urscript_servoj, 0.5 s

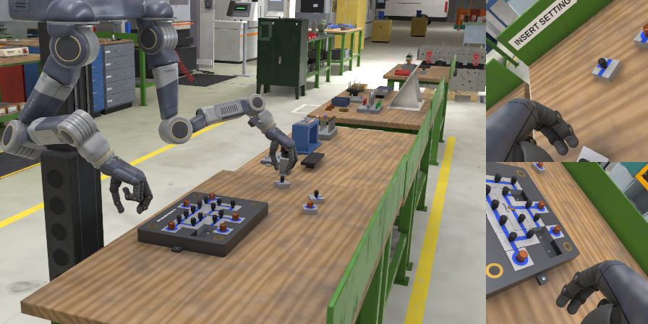R joints -19 -30 53 123 54 -80 -54, 282 -288 133, 0 0 -100, 86 51 0, 29, tips 15 25 124, 24 69 126, 6 69 125, -10 40 66, -21 39 59. L joints -5 17 55 89 14 -73 -48, 453 410 74, 0 -1 -100, -100 -8 0, 22, tips 15 -29 124, 24 -65 125, 7 -65 125, -10 -41 66, -21 -39 60. Torso joints 751. Base. Camera 1036 -1453 640, -35 90 -27, 93 37 2
servoj([-0.3244, -0.5250, 0.9214, 2.1421, 0.9510, -1.4007, -0.9478]) # right
rq_move(177) # right
set_thumb([0.015, 0.025, 0.124]) # right
set_index([0.024, 0.069, 0.126]) # right
set_middle([0.006, 0.069, 0.125]) # right
set_ring([-0.010, 0.040, 0.066]) # right
set_little([-0.021, 0.039, 0.059]) # right
servoj([-0.0878, 0.2911, 0.9581, 1.5449, 0.2408, -1.2689, -0.8450]) # left
rq_move(198) # left
set_thumb([0.015, -0.029, 0.124]) # left
set_index([0.024, -0.065, 0.125]) # left
set_middle([0.007, -0.065, 0.125]) # left
set_ring([-0.010, -0.041, 0.066]) # left
set_little([-0.021, -0.039, 0.060]) # left
set_torso([0.751])
set_base([0.000, 0.000, 0.0000])

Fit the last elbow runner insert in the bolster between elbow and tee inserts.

servoj([-0.3255, -0.5239, 0.9217, 2.1419, 0.9495, -1.4015, -0.9468]) # right
rq_move(176) # right
set_thumb([0.015, 0.024, 0.124]) # right
servoj([-0.0917, 0.2809, 0.9574, 1.5217, 0.2400, -1.2303, -0.8417]) # left
set_middle([0.006, -0.065, 0.125]) # left
set_base([0.000, 0.000, -0.0001])
